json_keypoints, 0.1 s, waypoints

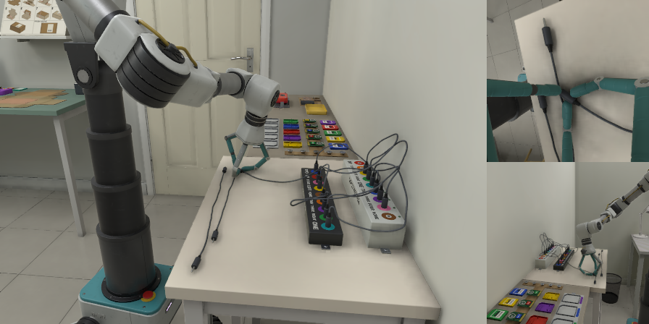R 346 126 -16, -30 20 -93, 78 -51 -36, 16, tips 0 -18 168, 10 5 167, -13 6 167. Base. Camera 611 -817 426, -24 90 -38, 97 25 0
{"arm": {"points": [381.5, 102.2, 96.0, 331.7, 134.9, -9.7, 359.9, 116.5, -22.5], "thumb": [0.0, -17.5, 167.7], "index": [9.6, 5.3, 167.2], "middle": [-13.3, 6.4, 166.9]}, "base": [0.0, 0.0, 0.000]}

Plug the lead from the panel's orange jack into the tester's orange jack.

{"arm": {"points": [380.6, 103.0, 99.9, 332.5, 134.5, -6.7, 357.7, 118.4, -18.0], "thumb": [0.0, -14.6, 165.7], "index": [6.4, 3.8, 165.9], "middle": [-10.0, 5.8, 165.9]}, "base": [0.0, -0.5, 0.000]}
